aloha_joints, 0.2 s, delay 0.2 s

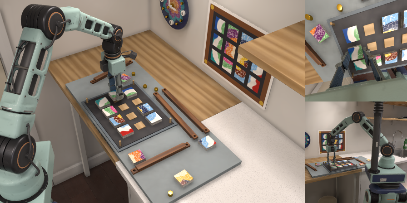R joints -64 41 -10 86 8 53 27, 331 473 67, 0 0 -100, 41 -91 -1, 47. Torso joints 418. Base. Camera 324 -676 1000, 11 75 -65, 99 -14 0
[-1.118, 0.719, -0.171, 1.510, 0.148, 0.924, 0.473, 0.34, 0.418, 0.000, 0.000, 0.000]

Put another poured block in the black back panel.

[-1.116, 0.725, -0.168, 1.515, 0.149, 0.910, 0.471, 0.30, 0.418, 0.000, 0.000, 0.000]
